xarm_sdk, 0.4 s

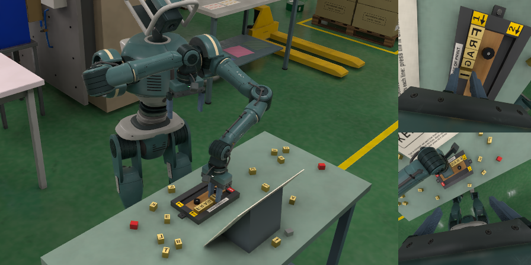R 349 -51 369, 0 0 -100, 0 -100 0, 110. L 466 23 46, -1 -1 -100, -96 -26 1, 25. Base. Camera 1587 -788 1163, -72 46 -52, 51 86 6
right.set_servo_cartesian([349.0, -50.9, 369.0, -179.9, 0.0, -0.1])
right.set_gripper_position(850)
left.set_servo_cartesian([466.3, 23.0, 45.6, 179.5, -0.4, -74.7])
left.set_gripper_position(195)
base.move(0.0, 0.0, 0.0)

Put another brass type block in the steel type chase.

right.set_servo_cartesian([348.9, -51.0, 369.0, -179.9, 0.0, 0.0])
left.set_servo_cartesian([466.3, 19.1, 38.2, 179.6, -0.4, -74.7])
left.set_gripper_position(127)
base.move(0.0, 0.1, 0.0)
